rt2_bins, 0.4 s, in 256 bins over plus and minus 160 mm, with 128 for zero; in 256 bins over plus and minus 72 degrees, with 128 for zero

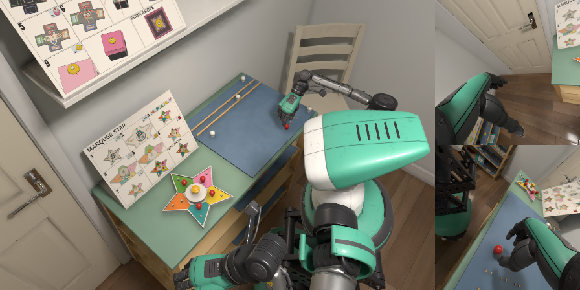R 205 -487 65, 0 1 -100, 52 86 1, 24, tips 15 19 124, 15 74 125, 7 43 74, -10 40 66, -22 39 59. L 381 371 427, 0 0 -100, -99 -16 0, 96, tips 15 12 123, 21 -106 124, 4 -106 125, -13 -107 122, -28 -104 102. Base. Camera 317 569 1158, 13 -61 -78, -98 -20 0

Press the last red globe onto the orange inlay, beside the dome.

0 128 127 124 127 128 128 193 127 130 128 128 128 128 128 128 128 128 128 128 128 128 128 128 128 128 128 128 128 0 128 128 128 128 128 128 128 128 128 128 128 128 128 128 128 128 128 128
